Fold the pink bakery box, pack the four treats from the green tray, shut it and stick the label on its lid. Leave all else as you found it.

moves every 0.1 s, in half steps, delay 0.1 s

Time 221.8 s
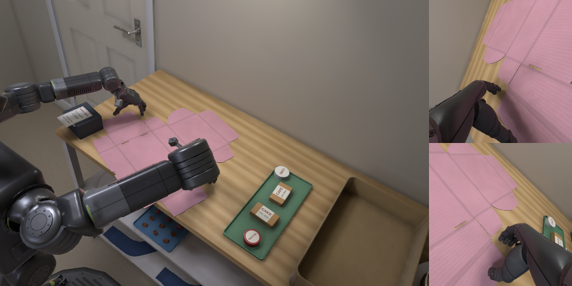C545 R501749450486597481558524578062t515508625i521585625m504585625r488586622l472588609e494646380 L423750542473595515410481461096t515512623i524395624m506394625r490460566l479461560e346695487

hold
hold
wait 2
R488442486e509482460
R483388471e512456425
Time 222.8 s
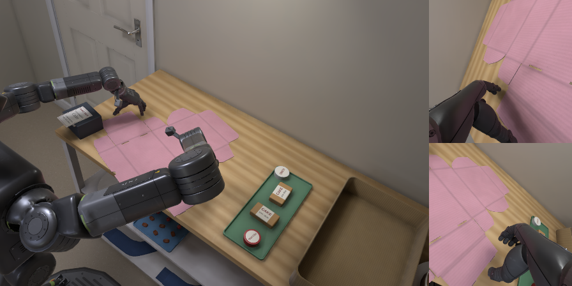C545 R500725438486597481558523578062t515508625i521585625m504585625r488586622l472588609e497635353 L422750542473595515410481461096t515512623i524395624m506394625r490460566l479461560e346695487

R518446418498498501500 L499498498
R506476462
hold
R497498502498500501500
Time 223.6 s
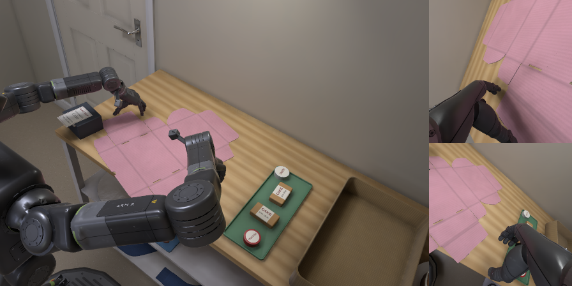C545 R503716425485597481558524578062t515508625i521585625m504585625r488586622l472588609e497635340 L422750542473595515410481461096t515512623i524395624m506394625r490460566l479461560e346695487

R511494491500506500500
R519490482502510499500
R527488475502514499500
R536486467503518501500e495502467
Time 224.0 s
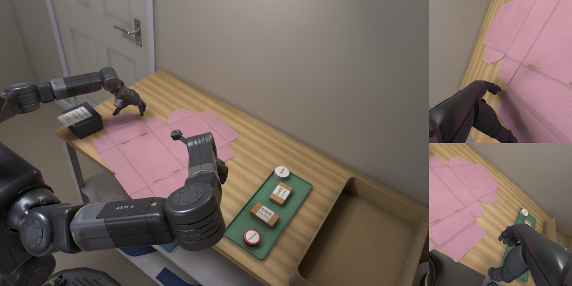C545 R506716422485597482561524575062t515508625i521585625m504585625r488586622l472588609e496636337 L422750542473595515410481461096t515512623i524395624m506394625r490460566l479461560e346695487

R543484460503524501500e493502461
R547484455506526501500e493508454
R547486447506530501500e493514450
R548488442505532504500e492520445
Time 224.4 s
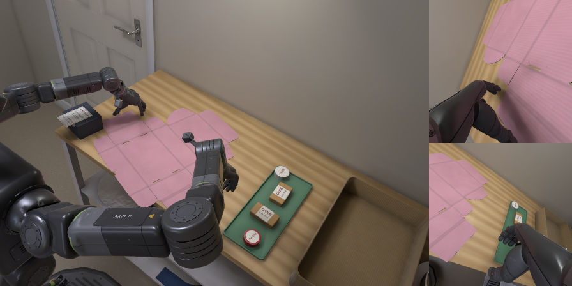C545 R515713415481597488572522566062t515508625i521585625m504585625r488586622l472588609e495638328 L422750542473595515410481461096t515512623i524395624m506394625r490460566l479461560e346695487

R547492437506534506500e491526443
R543498438508536509500e491532443
R536508438508536512500e492540445
R529514442509536513500e492550445
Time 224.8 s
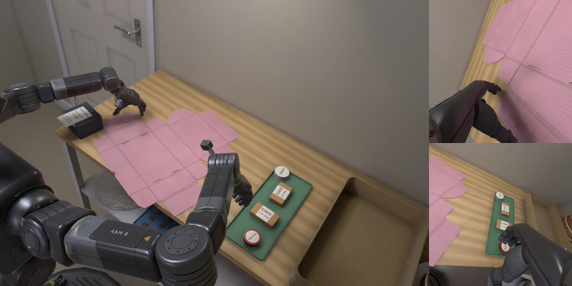C545 R524713403475597498585523548062t515508625i521585625m504585625r488586622l472588609e493644316 L422750542473595515410481461096t515512623i524395624m506394625r490460566l479461560e346695487

R522522450508534516500e494558451
R513530458509528518500e495564460
R505538468507522517500e498568472
R496542483507512514500e501570483
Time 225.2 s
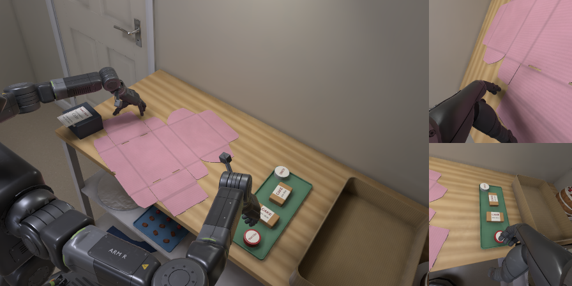C545 R528718394465593511590531531062t515508625i521585625m504585625r488586622l472588609e492657308 L422750542473595515410481461096t515512623i524395624m506394625r490460566l479461560e346695487

R489544498505504511500e504578492
R483542514504496509500
R475542531504490509500
R469540544503488508500e513574530
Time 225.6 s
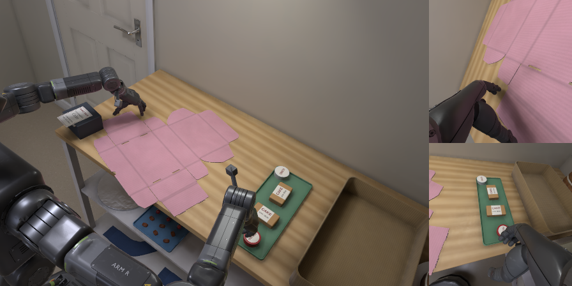C545 R526726395457589515588537530062t515508625i521585625m504585625r488586622l472588609e493672308 L422750542473595515410481461096t515512623i524395624m506394625r490460566l479461560e346695487

R464534558503484505500e515566541
R458524571502480503500e518556553
R454518576501476502500e519548562
R453508581502474499500e519540569
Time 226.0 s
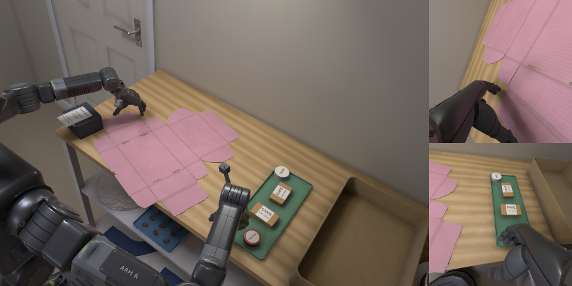C545 R519733407452587511582540541062t515508625i521585625m504585625r488586622l472588609e497684317 L423750542473595515410481461096t515512623i524395624m506394625r490460566l479461560e346695487

R454500583499474496500e519528572
R453492584499472491500e519520579
R453484581498472489500e517508580
R454480576497472488500e515500577
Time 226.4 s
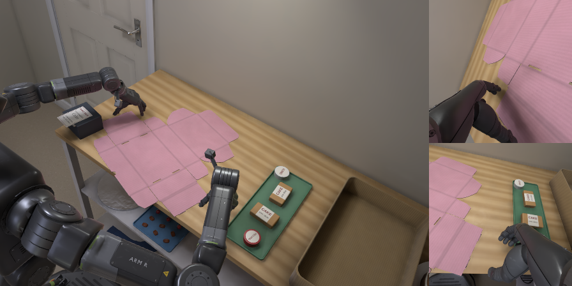C545 R510734423454589501574538555062t515508625i521585625m504585625r488586622l472588609e500688332 L422750542473595515410481461096t515512623i524395624m506394625r490460566l479461560e346695487

R457478569497472485500e512492576
R461476564495474482500e510486573
R467472558495476482500e508480569
R469470552495478482500e506476563
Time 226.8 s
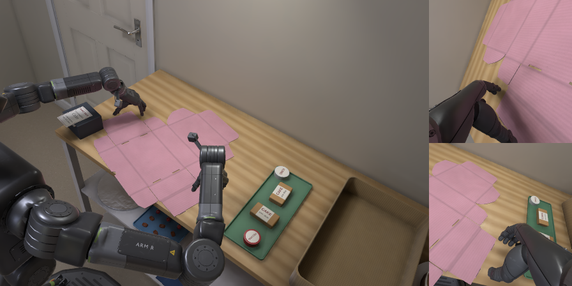C545 R503730436464593491567532567062t515508625i521585625m504585625r488586622l472588609e503686347 L422750542473595515410481461096t515512623i524395624m506394625r490460566l479461560e346695487

R474470544495480482500e503476555
R477472537496482483500e502476549
R481474529497486485500e500478540
R487478523498488487500e499482532
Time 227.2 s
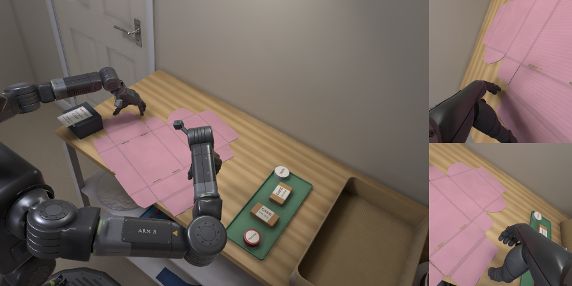C545 R499725444477596483561528575062t515508625i521585625m504585625r488586622l472588609e503681356 L422750542473595515410481461096t515512623i524395624m506394625r490460566l479461560e346695487

R488482518497490488500e499482527
R492486513497494492500e499486520
R494490506498496494500
R497494502
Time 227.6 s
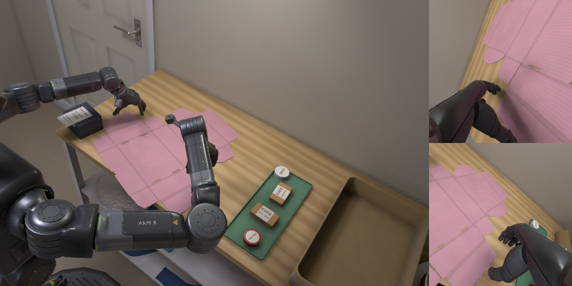C545 R498722448485597481558525578062t515508625i521585625m504585625r488586622l472588609e503678360 L422750542473595515410481461096t515512623i524395624m506394625r490460566l479461560e346695487

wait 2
R499498498
hold
R501516502 L497492499
R507558507 L498480501
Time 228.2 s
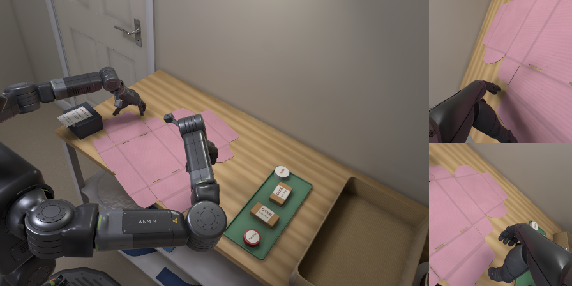C545 R498722448486597480558524578062t515508625i521585625m504585625r488586622l472588609e503678360 L422750542473595515410481461096t515512623i524395624m506394625r490460566l479461560e346695487

R512600511 L498480501
R515620512 L499502498
R514612510e490544507 L498526497
R506590506e492532506 L496532498
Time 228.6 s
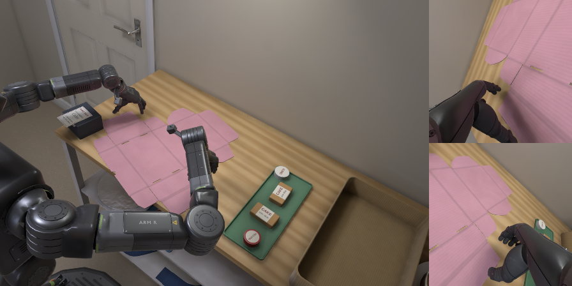C545 R501741450485597480558525578062t515508625i521585625m504585625r488586622l472588609e501687362 L422749542473595515410481461096t515512623i524395624m506394625r490460566l479461560e346695487

R498562501503500501500e494524502 L496522498
R496542498e496516501
R495528496 L498502497
hold
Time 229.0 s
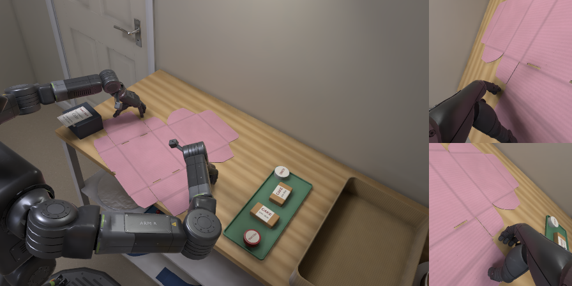C545 R501753451485597481558524578062t515508625i521585625m504585625r488586622l472588609e500690362 L422753542474595515410481461096t515512623i524394624m506394625r490460566l479461560e346696487

Ri500501500
Ri500502500
hold
hold
R488506489i501503501m500502501 L486500490
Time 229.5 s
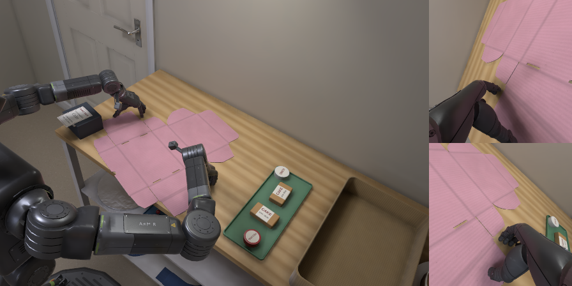C545 R501753451486597482558523578061t515508625i521584625m504584625r488586622l472588609e500690362 L422753542474595515410481461096t515512623i523394624m506394625r490460566l479461560e346696487

R476506478 L473500477
R475506454496488501500i501503501 L460500454501494502500
R482508433496472501500m500501500 L454498434501488502500e428508504
R492508419496460501500i500496500m500500499 L451500420498486501500i501505502
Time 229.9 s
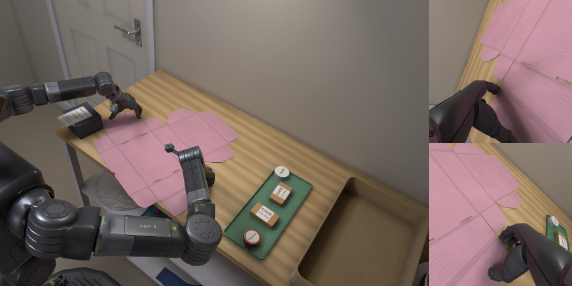C545 R498753445488598482552522583066t515508625i522592626m504587626r488586622l472588609e501690355 L417753535474595515411482458096t515512623i523388622m505386624r490460566l479461560e336698487

R497508416495460503500i500494500 L450500413497484502500i501508503
R492508431494472502500i499493500m500499500 L452502414497484502500i501506502m501506501
R487508451494486502500i499492500m500499500 L451506415498482504500t506511497i501502500m501502500
R486508471i499492500 L452504417499482503500i501501501m501500500
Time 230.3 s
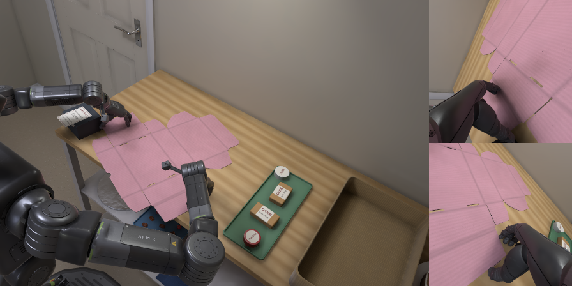C545 R497753433492598480535522591064t515508625i521588625m504586625r488586622l472588609e502687343 L408752519472595512416482449096t515510624i522393624m506395625r490460566l479461560e323700487

Ri500493500 L455502417498482501500t500502499m500499500
Ri500495500 L457502418497484502500t500500501i502504501e461506492
L456502419497486502500i502504501e464504493
L464502431497490502500t500499500e472502494
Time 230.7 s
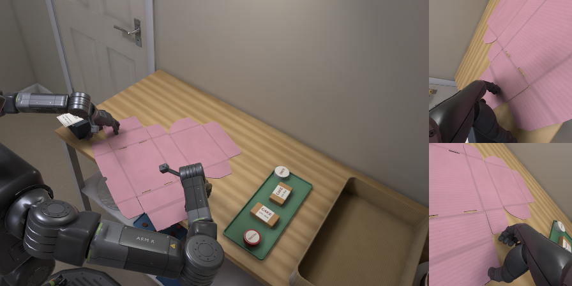C545 R497753432492597479534522591061t515508625i521584625m504585625r488586622l472588609e502687342 L399752504472595509423483439096t516513623i522393623m506393625r490460566l479461560e315702485

R497502492 L473500448i503504501
R502480511504492502500i500501501 L504478466498504497500
R510450534514482503500i500502501m500500501 L537450480498510489500i503505501
R517444561532466505500i500503500 L577446475501516476500i500501501
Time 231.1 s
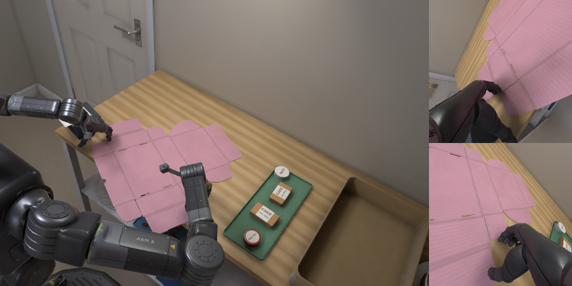C545 R498750434492598482529520594061t515508625i521583626m504586625r488586622l472588609e502686343 L400749496475596508422485440096t515512623i525397624m506394625r490460566l479461560e314702485

R515464577546452508500 L599468458501522466500i499498500
R514486579553446508500i500502500 L603492446499524462500i498497500
R515492577552448506500 L598496449500524464500
R515492574549452506500i500501500 L592498454500522464500
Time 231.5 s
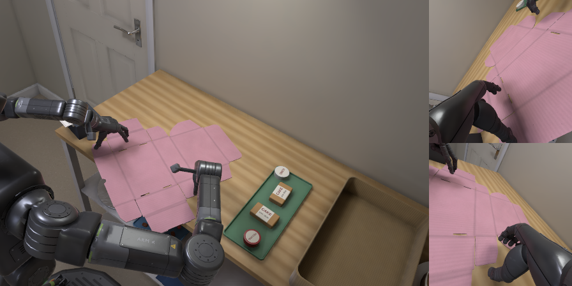C545 R501745450488599510496489599062t515508625i521585626m504586626r488586622l472588609e502690345 L420745487499600510412504452096t515512623i524394624m506394625r490460566l479461560e321707484

R515492574549452506500e472584555 L590498455500522464500e532530486
R517494575551452505500e456604578 L587498454501520466500e533530485
R512498564545456503500e452588590 L560498467501514476500
R509498554538464503500
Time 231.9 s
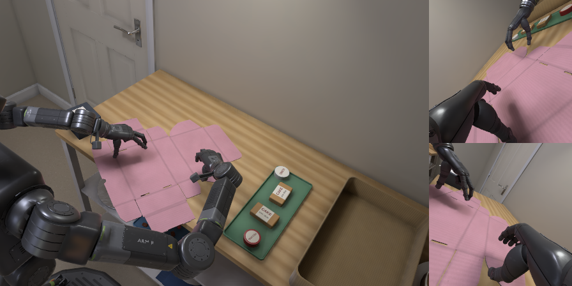C545 R504744466477591536468458585062t515508625i521586626m504586626r488586622l472588609e495706359 L438745479521597509409523464096t515512623i524394624m506394625r490460566l479461560e328712481

R508496548533468502500 L501498497
R505498544528470503500
R503496529520480501500
hold
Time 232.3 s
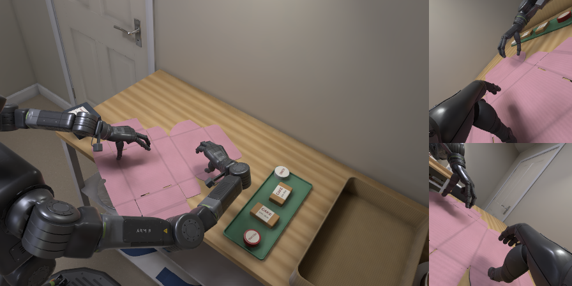C545 R505744475467582547454442568062t515508625i521586626m504586626r488586622l472588609e489707378 L438745479522597509410524465096t515512623i524394624m506394625r490460566l479461560e328713481

hold
hold
hold
hold
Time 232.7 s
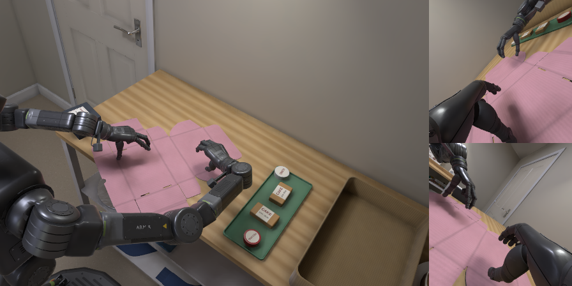C545 R505744474467582548454442567062t515508625i521586626m504586626r488586622l472588609e489707378 L438745479522597509410524465096t515512623i524394624m506394625r490460566l479461560e328713481

hold
R497498499 L498498501
L498498501
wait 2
B499499500
B490496498
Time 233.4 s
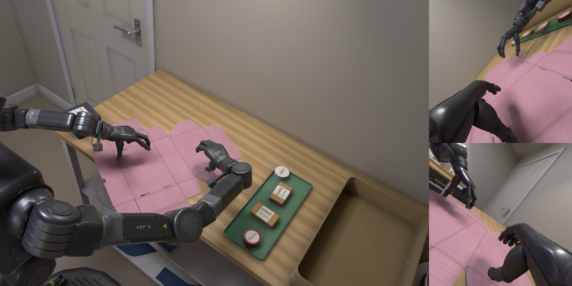C545 R505744475467582547454442567062t515508625i521586626m504586626r488586622l472588609e489707378 L438745479522597509410524465096t515512623i524394624m506394625r490460566l479461560e328712480

B475490495
L497494492502500499500 B462485492
B456483492
B460485492
